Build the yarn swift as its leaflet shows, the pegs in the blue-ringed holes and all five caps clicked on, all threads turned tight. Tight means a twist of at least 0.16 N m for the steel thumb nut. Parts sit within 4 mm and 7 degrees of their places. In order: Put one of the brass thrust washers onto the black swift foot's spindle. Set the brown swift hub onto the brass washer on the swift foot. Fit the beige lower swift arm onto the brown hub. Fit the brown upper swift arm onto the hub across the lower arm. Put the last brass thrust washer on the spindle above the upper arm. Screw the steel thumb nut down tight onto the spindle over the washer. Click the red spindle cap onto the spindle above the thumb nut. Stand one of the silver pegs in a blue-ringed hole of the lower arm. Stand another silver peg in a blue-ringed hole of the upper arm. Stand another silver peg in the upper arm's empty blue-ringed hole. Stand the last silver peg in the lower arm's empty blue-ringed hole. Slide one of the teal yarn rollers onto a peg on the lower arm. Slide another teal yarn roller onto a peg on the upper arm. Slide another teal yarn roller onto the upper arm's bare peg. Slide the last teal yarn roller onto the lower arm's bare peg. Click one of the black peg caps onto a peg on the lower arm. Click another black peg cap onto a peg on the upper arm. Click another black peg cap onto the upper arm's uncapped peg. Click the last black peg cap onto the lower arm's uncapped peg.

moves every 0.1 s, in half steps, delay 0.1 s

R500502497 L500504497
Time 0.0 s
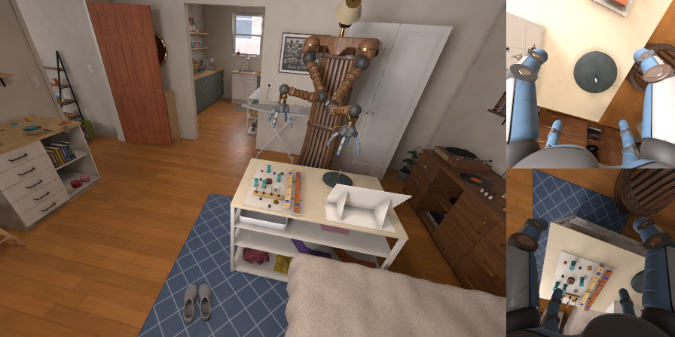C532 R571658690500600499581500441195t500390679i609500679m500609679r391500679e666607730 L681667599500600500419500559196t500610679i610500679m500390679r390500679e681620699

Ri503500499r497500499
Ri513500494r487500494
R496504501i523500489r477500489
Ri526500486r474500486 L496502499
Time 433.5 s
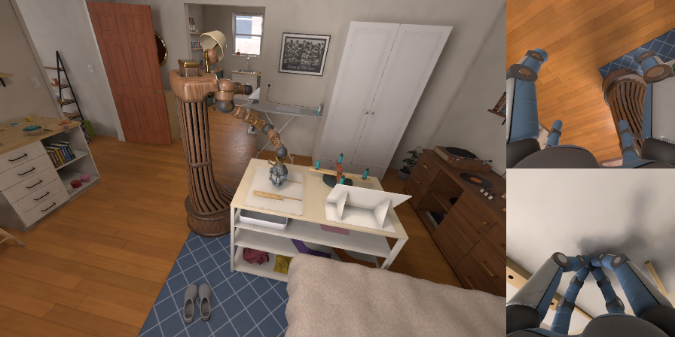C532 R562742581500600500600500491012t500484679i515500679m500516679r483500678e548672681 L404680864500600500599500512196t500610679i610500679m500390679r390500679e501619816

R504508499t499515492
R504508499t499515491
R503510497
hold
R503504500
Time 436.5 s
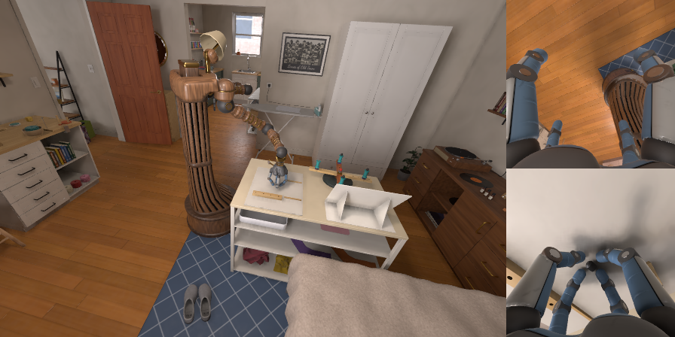C532 R563743581500600500600500491036t500473679i528500679m500528679r472500679e548673681 L404680864500600500599500512196t500610679i610500679m500390679r390500679e501619816

R503504497
hold
hold
R503488500
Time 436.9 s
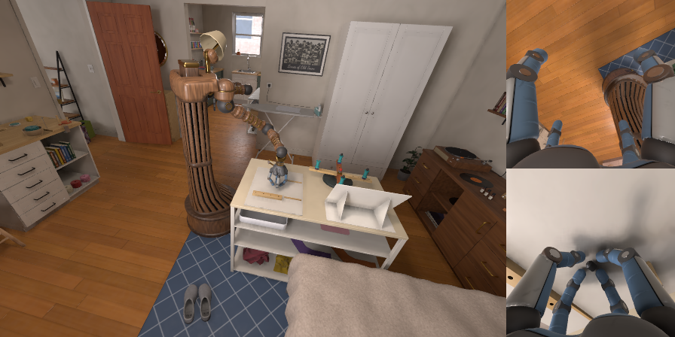C532 R562742581500600500600500491036t500473679i528500679m500528679r472500679e548673681 L404680864500600500599500512196t500610679i610500679m500390679r390500679e501619816

R503472500
R504464499500498500500
R503462497500496500500
R501468499500494500500
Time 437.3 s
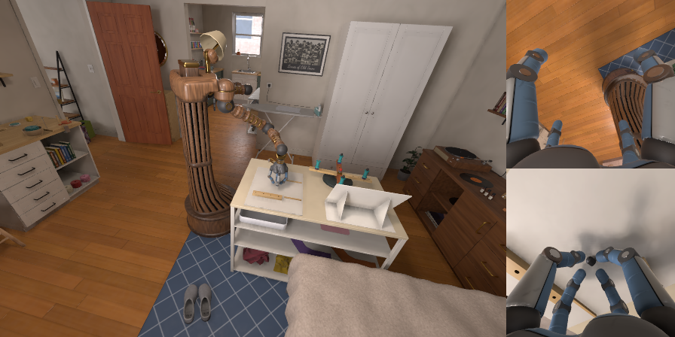C532 R563735581500600500600500492036t500473679i528500679m500528679r472500679e549671682 L404680864500600500599500512196t500610679i610500679m500390679r390500679e501619816

R501476499e504482516
R501488496501498501500e504484516
R501496496
R500502497
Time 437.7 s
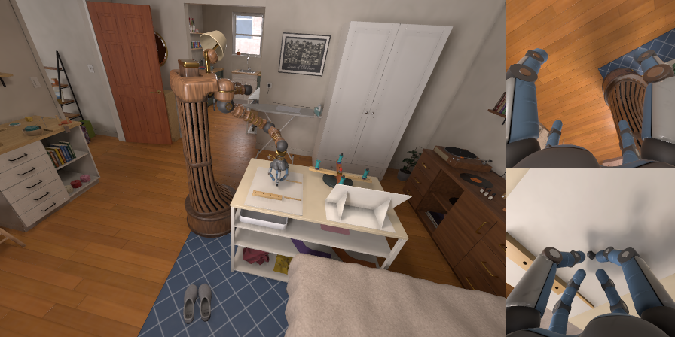C532 R562730581500600500600500494036t500473679i528500679m500528679r472500679e551669681 L404680864500600500599500512196t500610679i610500679m500390679r390500679e501619816

R500506497
R501506499
hold
hold
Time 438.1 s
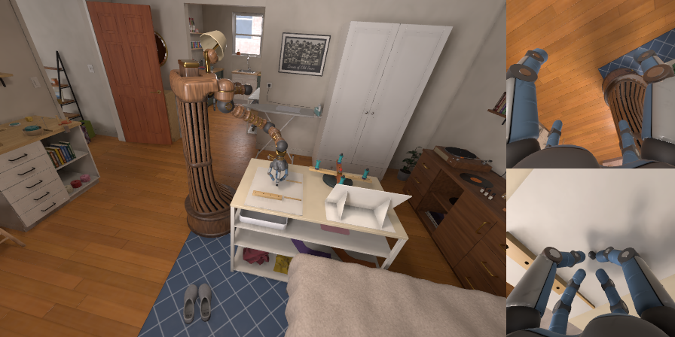C532 R562730581500600500600500494036t500473679i528500679m500528679r472500679e551669681 L404680864500600500599500512196t500610679i610500679m500390679r390500679e501619816

hold
Ri502500500m500497500r498500500
Rm500493497
Rm500493497
Rm500493497
Rm500493497
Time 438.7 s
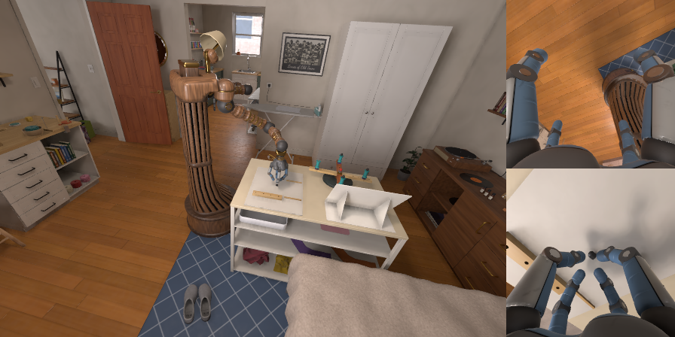C532 R562730581500600500600500494029t500473679i529500679m500521676r471500679e551669681 L404680864500600500599500512196t500610679i610500679m500390679r390500679e501619816

Rm500493496
Rm500493496
Rm500493496
Rm500493496
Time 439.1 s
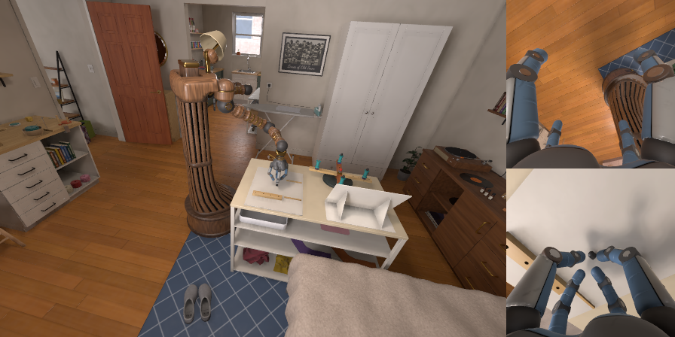C532 R562730581500600500600500494020t500473679i529500679m500512672r471500679e551669681 L404680864500600500599500512196t500610679i610500679m500390679r390500679e501619816

Rm500493496
Rm500493496
Rm500493496
Rm500494495
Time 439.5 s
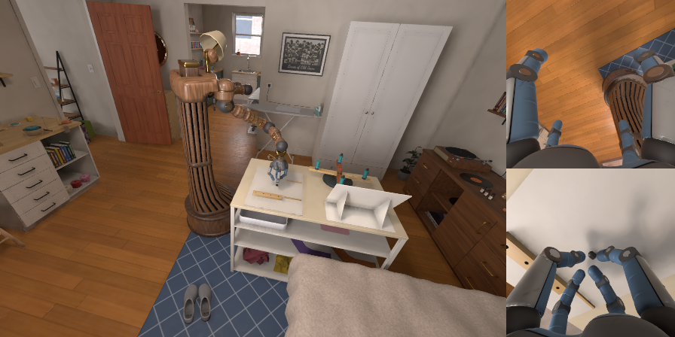C532 R562730581500600500600500494012t500473679i529500679m500504667r471500679e551669681 L404680864500600500599500512196t500610679i610500679m500390679r390500679e501619816

Rm500494495
Rm500494495
Rm500494495
Rm500494495
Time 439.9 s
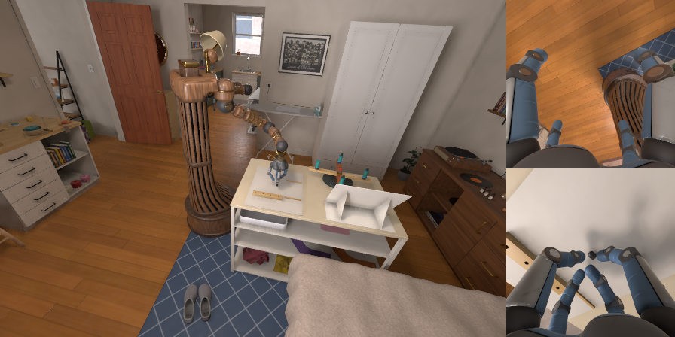C532 R562730581500600500600500494004t500473679i529500679m500497661r471500679e551669681 L404680864500600500599500512196t500610679i610500679m500390679r390500679e501619816

Rm500494495
Rm500494495
Rm500495495
Rm500495495
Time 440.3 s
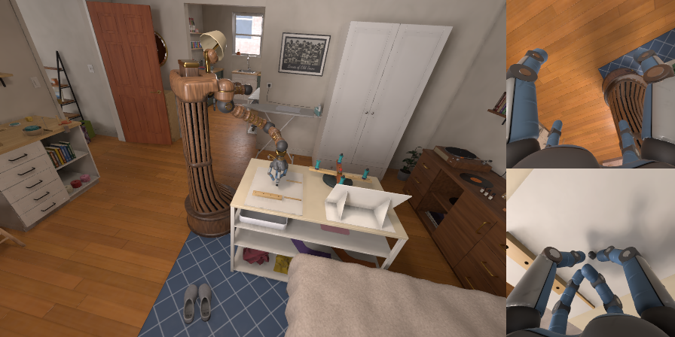C532 R562730581500600500600500494000t500473679i529500679m500490655r471500679e551669681 L404680864500600500599500512196t500610679i610500679m500390679r390500679e501619816

Rm500495494
Rm500495494
Rm500495494
Rm500495494
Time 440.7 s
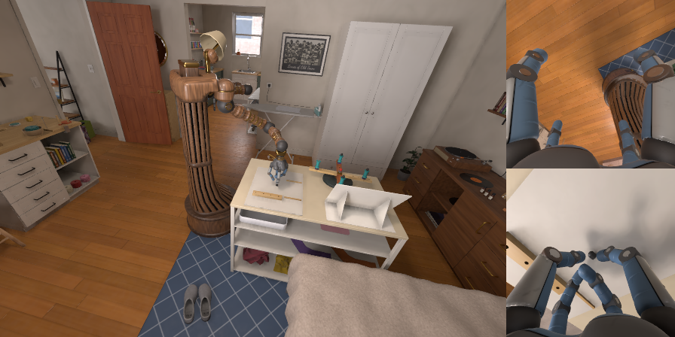C532 R562730581500600500600500494000t500473679i529500679m500484648r471500679e551669681 L404680864500600500599500512196t500610679i610500679m500390679r390500679e501619816

Rm500495494
Rm500496494
Rm500496494
Rm500496494
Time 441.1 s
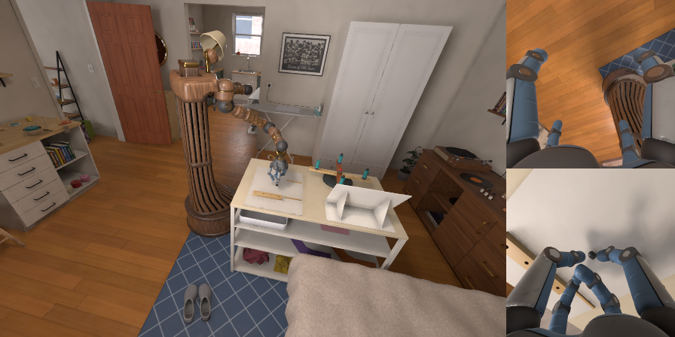C532 R562730581500600500600500494000t500473679i529500679m500478641r471500679e551669681 L404680864500600500599500512196t500610679i610500679m500390679r390500679e501619816

Rm500496494
Rt500504501m500498496
Rt500506499m500497494
Rt500514493m500498495
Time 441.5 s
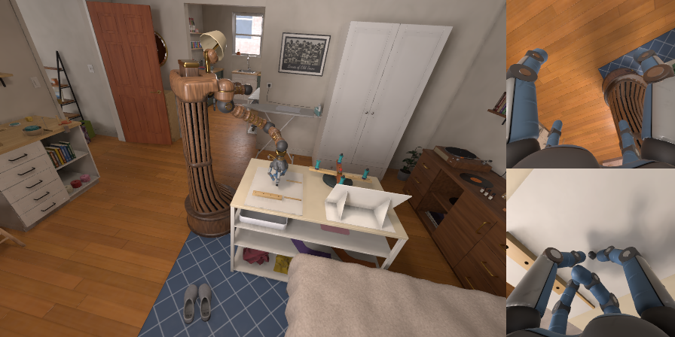C532 R562730581500600500600500494000t500476679i529500679m500475634r471500679e551669681 L404680864500600500599500512196t500610679i610500679m500390679r390500679e501619816

Rt500514492m500498495
Rt500513491m500499496
Rt500513491m500499496
Rt500512490m500499496
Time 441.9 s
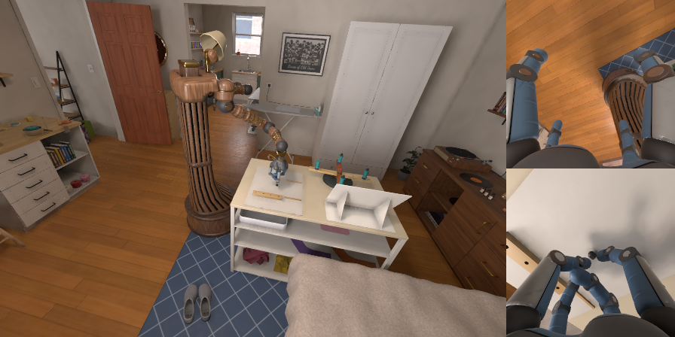C532 R562730581500600500600500494000t500490670i529500679m500474629r471500679e551669681 L404680864500600500599500512196t500610679i610500679m500390679r390500679e501619816

Rt500511491m500499496
Rt500510493m500498495
Rm500498495
Rt500508495m500498495
